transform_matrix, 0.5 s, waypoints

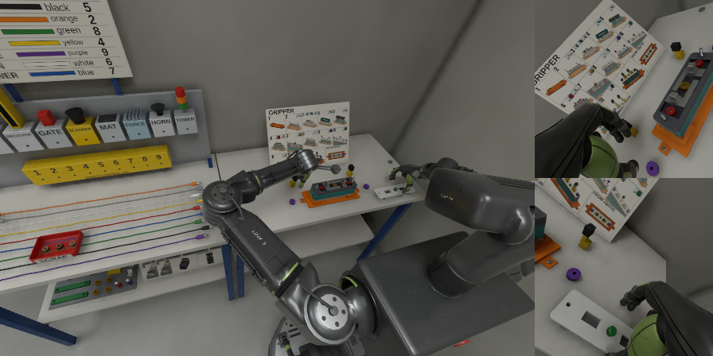R 469 -433 56, 0 0 -100, 100 -1 0, 71, tips 15 4 125, 23 90 126, 6 89 125, -10 40 66, -21 39 59. L 523 36 135, 1 0 -100, -90 44 0, 32, tips 15 -23 125, 23 -70 126, 6 -70 126, -10 -40 66, -22 -39 60. Base. Camera -38 390 815, 65 -24 -72, -28 -96 7
right matrix: 0.006 1.000 -0.002 0.469 1.000 -0.006 -0.001 -0.433 -0.001 -0.002 -1.000 0.056; gripper: 0.071; thumb: 0.015 0.004 0.125; index: 0.023 0.090 0.126; middle: 0.006 0.089 0.125; ring: -0.010 0.040 0.066; little: -0.021 0.039 0.059
left matrix: -0.437 -0.899 0.007 0.523 -0.899 0.437 0.005 0.036 -0.007 -0.004 -1.000 0.135; gripper: 0.032; thumb: 0.015 -0.023 0.125; index: 0.023 -0.070 0.126; middle: 0.006 -0.070 0.126; ring: -0.010 -0.040 0.066; little: -0.022 -0.039 0.060
base: 0.000 0.000 0.000

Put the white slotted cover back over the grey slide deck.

right matrix: 0.007 1.000 -0.001 0.469 1.000 -0.007 -0.002 -0.433 -0.002 -0.001 -1.000 0.054; index: 0.023 0.089 0.126
left matrix: 0.168 -0.986 0.009 0.523 -0.986 -0.168 0.012 0.108 -0.010 -0.011 -1.000 0.144; gripper: 0.030; thumb: 0.015 -0.024 0.125; index: 0.023 -0.068 0.125; middle: 0.006 -0.069 0.125; ring: -0.010 -0.040 0.067; little: -0.021 -0.039 0.059
